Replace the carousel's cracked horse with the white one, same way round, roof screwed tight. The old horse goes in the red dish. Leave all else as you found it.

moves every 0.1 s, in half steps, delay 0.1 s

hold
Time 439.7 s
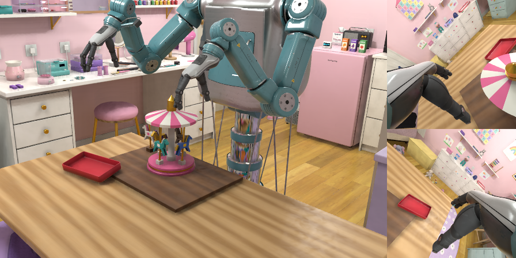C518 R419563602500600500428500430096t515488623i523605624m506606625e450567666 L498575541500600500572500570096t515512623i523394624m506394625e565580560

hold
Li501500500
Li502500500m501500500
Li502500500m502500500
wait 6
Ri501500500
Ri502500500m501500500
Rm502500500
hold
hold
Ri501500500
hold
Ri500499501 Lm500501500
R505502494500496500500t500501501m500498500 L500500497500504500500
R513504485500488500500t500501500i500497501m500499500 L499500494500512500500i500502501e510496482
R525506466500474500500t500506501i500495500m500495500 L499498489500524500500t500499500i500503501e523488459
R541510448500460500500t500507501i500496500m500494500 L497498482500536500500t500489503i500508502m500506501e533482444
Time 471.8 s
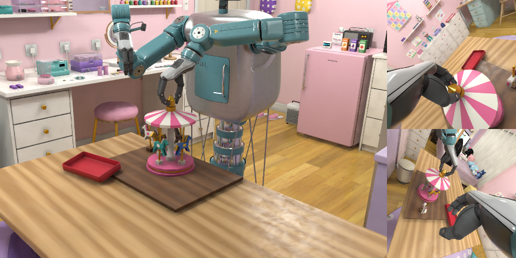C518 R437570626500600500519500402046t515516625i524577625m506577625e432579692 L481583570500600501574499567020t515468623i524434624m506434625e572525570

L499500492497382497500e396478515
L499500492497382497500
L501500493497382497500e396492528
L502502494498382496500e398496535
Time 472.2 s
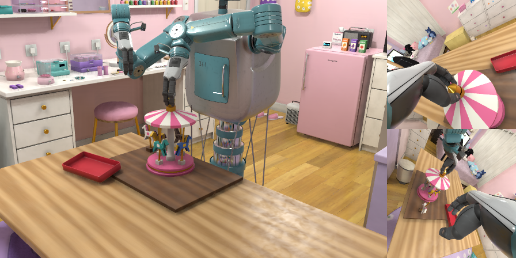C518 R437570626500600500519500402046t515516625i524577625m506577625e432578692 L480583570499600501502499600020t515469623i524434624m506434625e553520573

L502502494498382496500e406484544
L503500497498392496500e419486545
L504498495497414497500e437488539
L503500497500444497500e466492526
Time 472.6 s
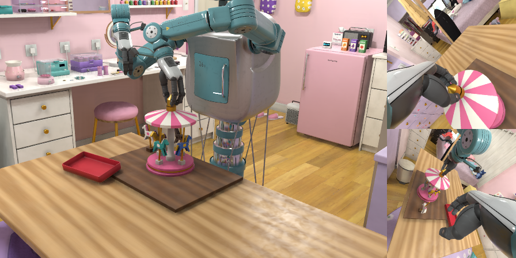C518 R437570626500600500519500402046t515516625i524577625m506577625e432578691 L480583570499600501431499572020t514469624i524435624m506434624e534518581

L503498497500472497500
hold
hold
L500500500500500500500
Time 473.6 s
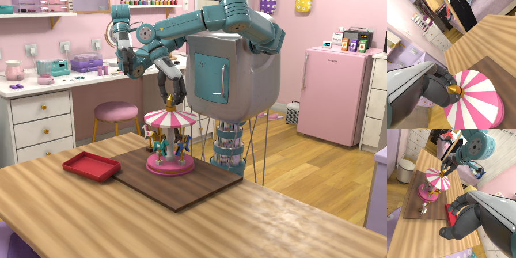C518 R437570626500600500519500402046t515516625i524577625m506577625e432579691 L480583570499600500419499558020t514469623i523434624m506434625e529517584

L504498495500504497500t500501500i500499500
L503498497500524497500t500501500i500498500m500498500
L504498498500548497500i500497500m500498500
L503500500500578500500i500499500
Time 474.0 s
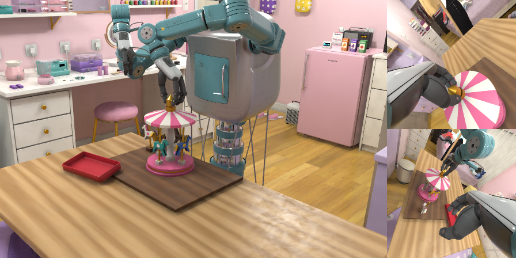C518 R437570626500600500519500402046t515516625i524577625m506577625e432579691 L480583569500600500426500567026t514474624i524433624m506432625e530517584

L503500500500602500500i500501500e570474475
L501498498500614500500t499497499i500502500
L501498498500616497500t499497499e591486472
L501498498500616497500
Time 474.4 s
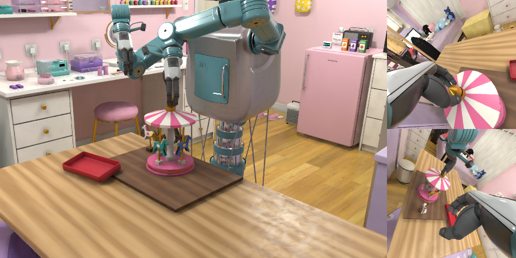C518 R437570626500600500519500402046t515516625i524577625m506577625e432579691 L480583569499600500488499599027t515474624i524434624m506432625e543512579

L503498497500616500500t499496499e607512471
L503498497500616500500
L503498497500616500500t500497499
L501500496499606502500e574530489
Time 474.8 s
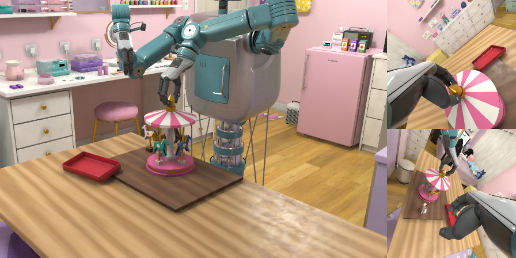C518 R437570626500600500519500402046t515516625i524577625m506577625e432579692 L481583570501600501565499576025t514472623i524434624m506432625e563514573

L501500496499594502500
L500498497500586500500
L498498496500584500500t500499500i500502500e520546488
Re500502500 L498498496499582502500e506566484
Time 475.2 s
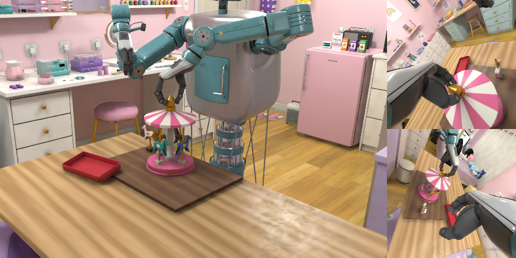C518 R437570626500600500519500402046t515516625i524577625m506577625e432579692 L481583570501600500598499519024t514471623i524433624m506432625e575520571

L498500496499586502500i500502500e487576484
L500502497500594500500e462572487
L501500498501602498500
L501500498501608498500
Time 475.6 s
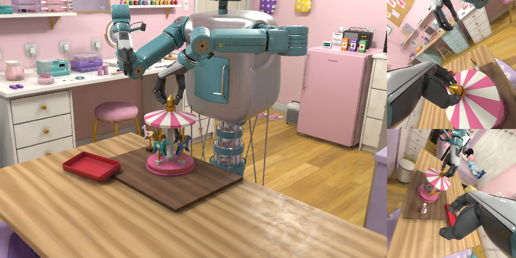C518 R437570626500600500519500402046t515516625i524577625m506577625e432579691 L480583569500600500590499457025t514472623i524433625m506431625e572534568

L500500500500612500500t501503501i500499500m501502500
L500502500500616500500i500498501m501503501
L500502500500610500500m500503501e381498528
L500500500500588500500t500498500i499501500m500501500
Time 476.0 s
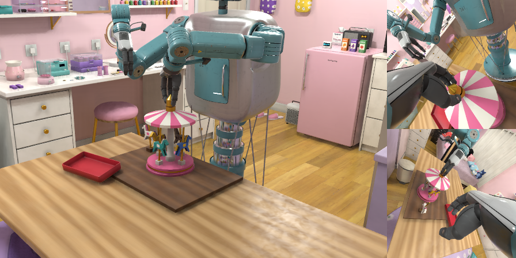C518 R437570626500600500519500402046t515516625i524577625m506577625e432579691 L480583569500600501532501405027t515474624i524431625m507432626e553539570

L500498500498562499500t501490498i499505499m500503498
L500500500498532499500t501484496i499507498m500505497
Lt501488497
L500500500498502499500t500488497m500505498
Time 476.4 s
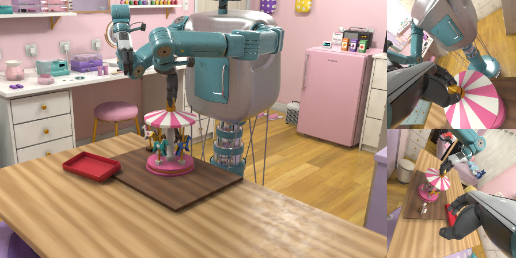C518 R437570626500600500519500402046t515516625i524577625m506577625e432579691 L480583569500600501495501400021t516470624i523434625m506434624e538539575

L500500500498494499500i499505499
L500500500498474499500t500486496i499506499m500507498
L500500500500446500500i499507499
L500502500499416502500t501486496m499508498e596498468
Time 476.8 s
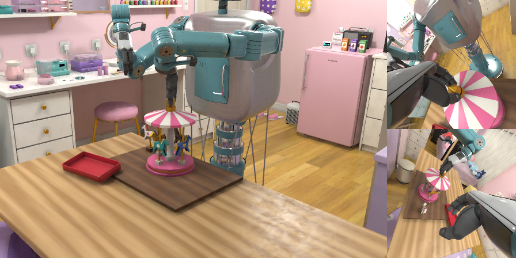C518 R437570626500600500519500402046t515516625i524577625m506577625e432579691 L480583569501600500507500400020t515469624i523435625m507434625e539539574

L500502500499394502500t501488497i500506499
L501502498500386500500t501486496i499506498
L500502497502386501500e607488490
L498502496500392503500
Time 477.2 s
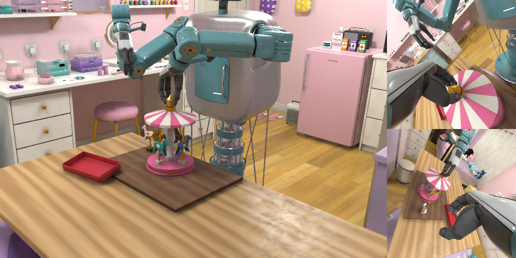C518 R437570626500600500519500402046t515516625i524577625m506577625e432579691 L481583569501600500572499431020t515469624i524435625m506434625e561538568

L498502496500400503500e569464505
L498502496499406502500
L498502496500410500500
L498502496500412500500
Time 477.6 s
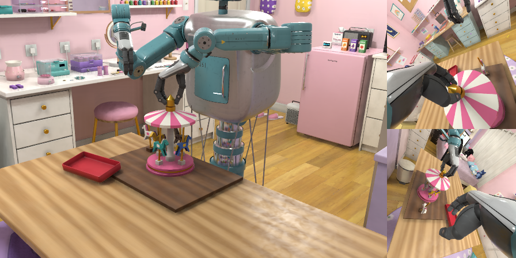C518 R437570626500600500519500402046t515516625i524577625m506577625e432579691 L481583570501600500600499494020t516470624i523435625m506435625e575532568

L499502494500410500500e489466507
L499502494497408500500
L499502494497402500500
L501502493498392499500e427472507
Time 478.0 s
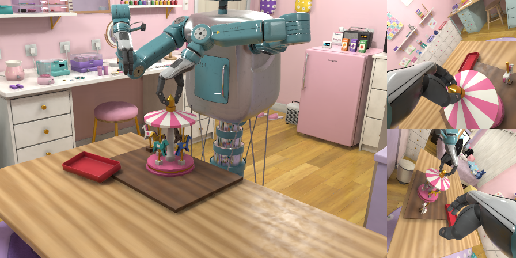C518 R437570626500600500519500402046t515516625i524577625m506577625e432579691 L480583570500600501583499555019t516470624i523436625m506435625e574525570

L501500493498384499500
L501500493498382499500e397476518
L502502494498382499500
L502502494498382499500e394492531
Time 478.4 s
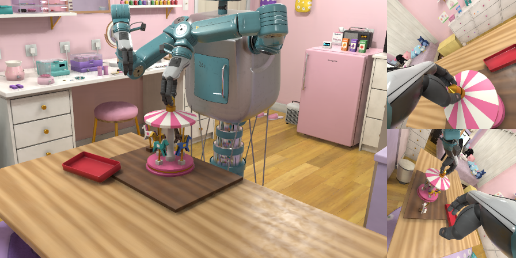C518 R437570626500600500519500402046t515516625i524577625m506577625e432579691 L480583570499600501518499598020t516470624i523436625m506435625e557520572

L501502498498384496500e398492538
L503502497498384496500t500484495m500506498e406482547
L504500498500398497500e426486543
L504500498500420497500e445492535
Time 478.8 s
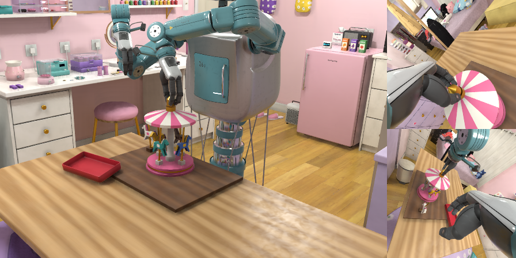C518 R437570626500600500519500402046t515516625i524577625m506577625e432579691 L480583569499600500440500580019t515470624i523436624m506436625e537518580

L503500497501450498500
L503496497500478500500
L504496498500494500500
hold
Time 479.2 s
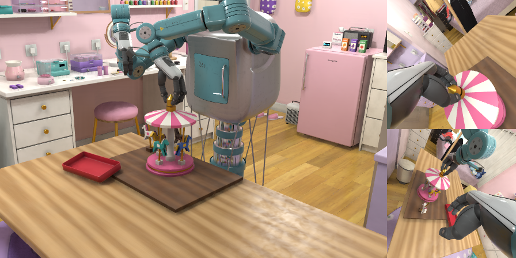C518 R437570626500600500519500402046t515516625i524577625m506577625e432579691 L480583569500600500419500559019t514470624i523436624m506435625e529517584

hold
L500500500500500500500
hold
hold
hold
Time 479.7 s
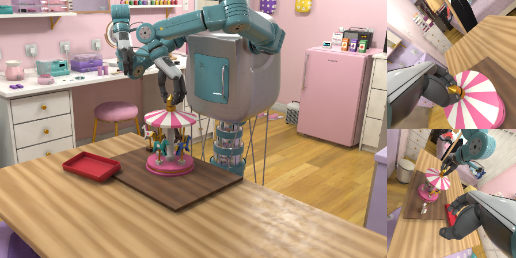C518 R437570626500600500519500402046t515516625i524577625m506577625e432579691 L480583569499600500419500558020t514470624i523436625m506435625e529517584

hold
L503498500t501491498i500503500m500504499
L504496498t500499500i500501500m500501500
L504498498501502498500t500501500i500499500m500499500
L503502497501506498500t500501500i500498500m500498500
L501502498501524498500t500500499i500497500m500497500
L500502500500546500500t500500499i500497500m500497500
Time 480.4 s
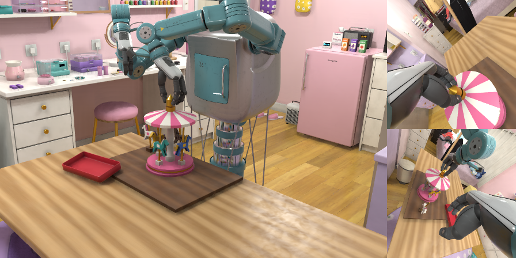C518 R437570626500600500519500402046t515516625i524577625m506577625e432579691 L480583569500600500421500561025t515475625i523435625m506434625e529517584

L500500500500574500500m500497500
L503500500500598500500e566474477
L503500500500608500500t499499500
L502500501500610500500
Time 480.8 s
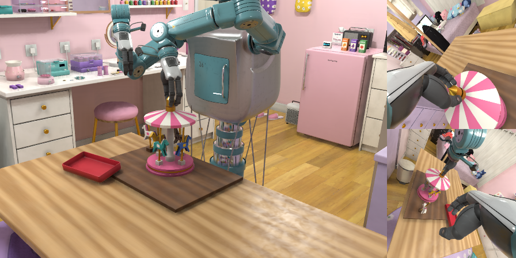C518 R437570626500600500519500402046t515516625i524577625m506577625e432579691 L480583569500600500466500594029t515476624i523433625m506431625e538514581

L500500500503610500500e598500469
L500500500503612500500t499500500i500501501m500503500
L500498500500612500500t500501500i500503500m500505500e602516478
L501498498499608502500t501501500i500504500
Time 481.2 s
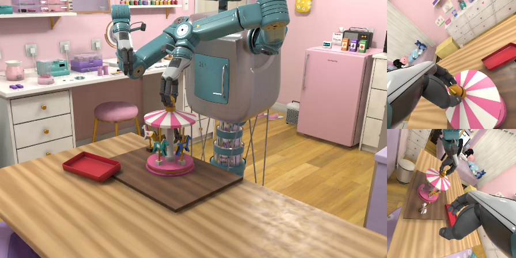C518 R437570626500600500519500402046t515516625i524577625m506577625e432579691 L480583569501600500543499590028t514475624i523433625m506432625e557514574

L500498497502588501500i500505500m500505500
L500500497502564501500i500499500m500505500
L498500499502536501500i500499500m500505500
Lm500505500
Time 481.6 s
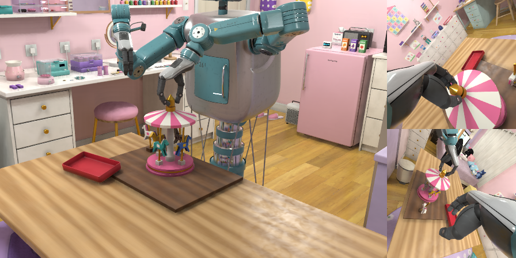C518 R437570626500600500519500402046t515516625i524577625m506577625e432579691 L480583569500600500585500552025t515476624i524434626m506438625e571518571

Lt500498500i500502500m500501500
L502500501500498500500t500493499i500505499m500503498
L502502501500478500500t501487497i499507498m500505497e486486504
L502502501500454500500t501485496i499508497m500507496
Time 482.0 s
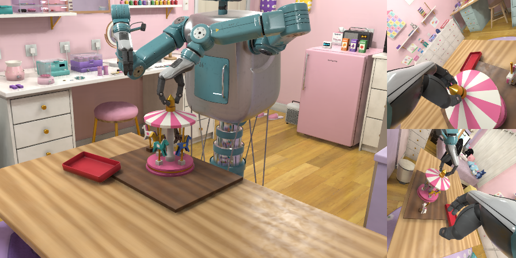C518 R437570626500600500519500402046t515516625i524577625m506577625e432579691 L480583569500600500586500552021t515473624i524435625m506439625e573519571

L499500502500424500500i499508498m500507497
L500500500500402500500t501488497i499508498m500507497e422476513
L500500500500390500500t502486497i499509498m500508497
L498498499498388499500e395482527
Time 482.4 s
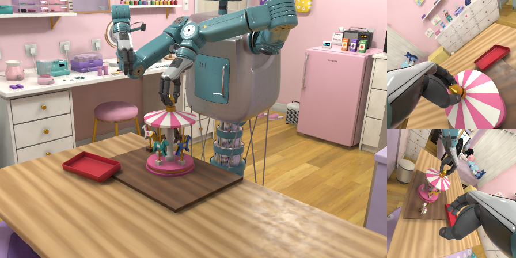C518 R437570626500600500519500402046t515516625i524577625m506577625e432579691 L481583569500600501544499590018t515472624i524437625m506441625e563515573

L497498500498388499500
L497500500498388499500t502484496i498507498e398498535
L497500500498388499500
L497500500498390499500
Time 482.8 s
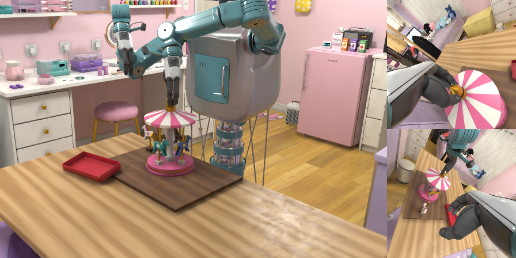C518 R437570626500600500519500402046t515516625i524577625m506577625e432579691 L481583569500600501466499594018t514473624i524438625m507441625e543513579

L497500497498410499500
L497500497500434500500
L498498499500464500500t504484495
L498496499500486500500
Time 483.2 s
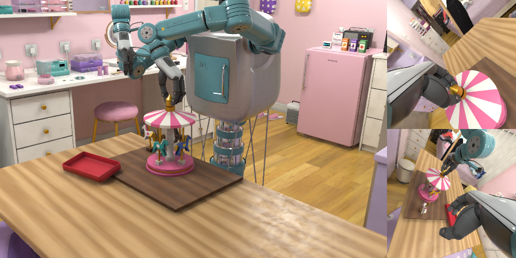C518 R437570626500600500519500402046t515516625i524577625m506577625e432579691 L481583569500600501420500561018t514472624i523438625m507441625e530518583

hold
hold
L498498496
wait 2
L498490496
L498482496e501486506
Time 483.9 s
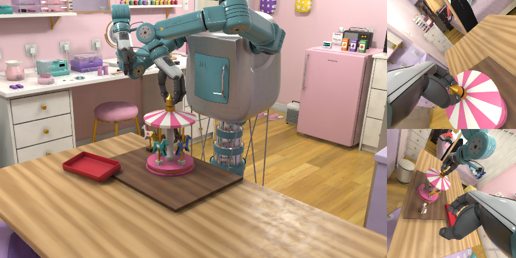C518 R437570626500600500519500402046t515516625i524577625m506577625e432579691 L481582569501600501419500558018t515472624i524437625m507441625e529518584

L501472496499506502500e508468509
L508470494499516502500e518460507
L520480488500534500500t502490498i499506498m499504498e541462495
L531496481500552500500
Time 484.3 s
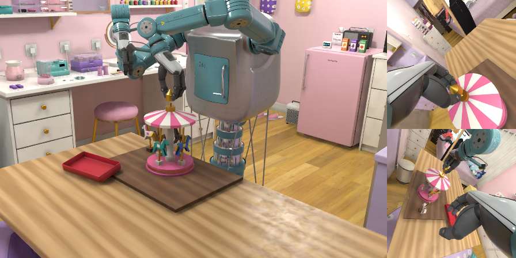C518 R437570626500600500519500402046t515516625i524577625m506577625e432579691 L481578568500600500422500563018t516472624i524437625m507441625e531513585

L538506477500566500500
L542510478500572500500t502487497i499507498
L542512478500574500500t502485496i499508498m500505498
R501500498 L542514478500576500500i499509497
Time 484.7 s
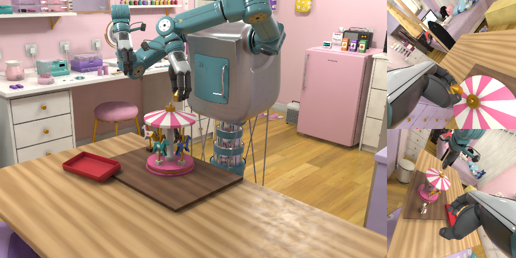C518 R437570626500600500519500402046t515516625i524577625m506577625e432579691 L488578564500600500456500590018t516472624i524437625m506441625e546509579

R510502485e496492499 L543514476501576498500
R523502469e493482496 L543512476503574500500e618538476
R539504447e492470488 L540514476502574501500e623558480
R554506425e494458476 L542516475500574500500e623568490
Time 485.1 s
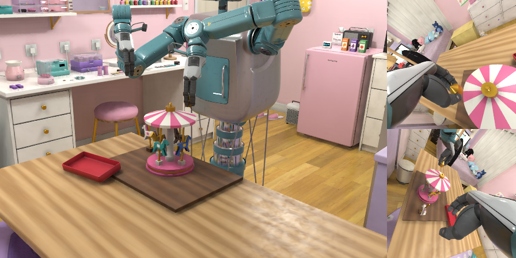C518 R439571623500600500519500402046t515516625i524577625m506577625e431577691 L497581559501600500509500600018t516472624i524436625m506441625e569513573

R564508410e498448465 L543516476500574500500e616562505
R568508406e506442455 L540522476500570500500
R569508404e518440450 L531542481500556500500
R569508404e537450443 L521568487500538500500t501485495e542552506
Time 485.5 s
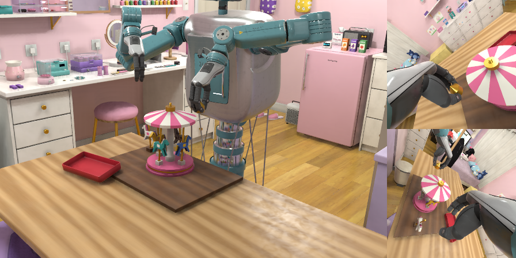C518 R451572606500600501519501402046t515516625i524577625m506577625e431567684 L505585554500600500558500582018t516472624i524436625m506441625e593526573

R568508406e549454437 L511598493500520500500
R569508407e551448441 L505620497
R566508414e549438447 L502626501e481546489
R562510424e551438454 L502626501e476548488
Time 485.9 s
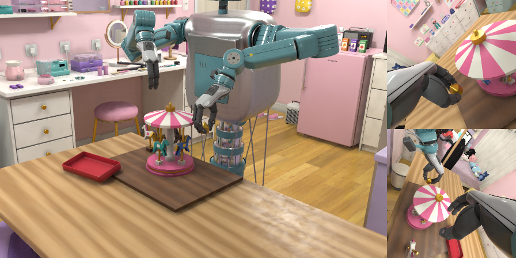C518 R465574586500600501519501402046t515516625i524577625m506577625e439555671 L508603552501600500572499570018t516471623i524436625m506441625e596535573

R558514436e553448461 L502620501e469544487
R552514447e555460468 L500608500e466538488
R538510461e545474477 L499584502t500486496
R525506476e530486486 L499560502
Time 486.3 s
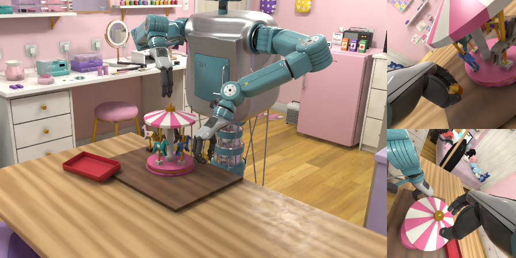C518 R477577572500600501519501402046t515516625i524577625m506577625e451544663 L509628552501600500572499570018t516471623i524436625m506441625e590544570

R512504489e515494491 L497534500
R504500495 L498518499t501491498i499507498m500503499
hold
R502500501500498500500 L500502500
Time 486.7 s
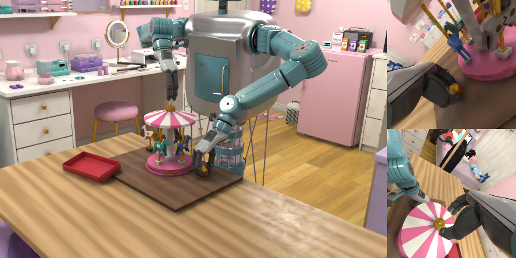C518 R480577569500600500519500402046t515516625i524577625m506577625e455542660 L508637552501600500572500570018t515471623i524436625m506441625e587548570

Lt501488497m500504499
Lt501490497m500503499
Lt501488497m500504499
Lt502487497i498508498
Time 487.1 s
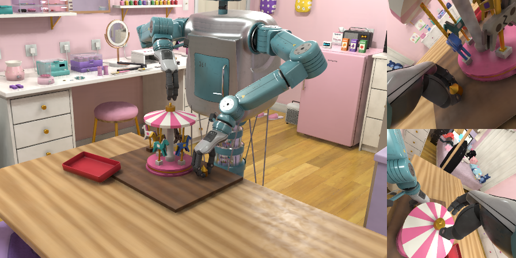C518 R480577569500600500520500402046t515516625i524577625m506577625e455542661 L508637552500600500571500570018t515472624i524437625m506441625e587548570

Lt502485496i498509497m500505498
R501506498t500501500 L500502500500502500500t501493498i499504499m500503499
R500518497e498496499 Lt500501500i501500500m500500499
R501532498t500503500i500499500m500499500e495500503 Li500499500m500499500
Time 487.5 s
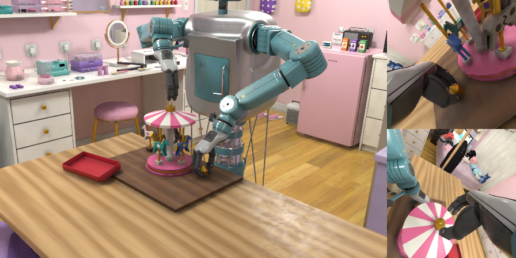C518 R480578569500600500520500402046t515516625i524577625m506577625e455542660 L508637552500600500572500570018t515472624i524437625m506441625e587548570

R498542499t501510498i500495499m500496499e492504504 Lt500501500i500498500m500498500
R501542498t500501500i500499500m500500501e495508503 L500498500t500502500i500498500m500497500
R498532499t500507499i500496500m500496500e496504502 L500488500t500503500i500497500m500497500
R500516500t499499500i500499500m500499500 L500470500t500505500i500495500m500494500
